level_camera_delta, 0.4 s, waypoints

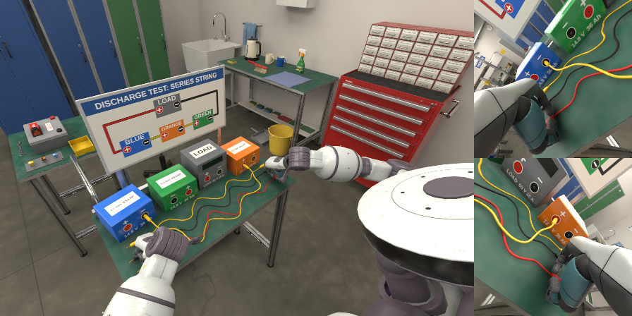R 195 769 844, 19 95 23, -67 -5 74, 0, tips 24 43 133, 27 71 135, 9 54 92. L -290 768 405, -24 96 -17, 68 4 -73, 0, tips 24 -43 133, 27 -71 135, 9 -54 92. Base. Camera 1571, 1 61 79, 100 -1 0

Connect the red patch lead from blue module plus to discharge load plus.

R500496500500499500501t501508496i501492496m500499493 L501499501500501500500t501491496i502508496m500501493 B500500500
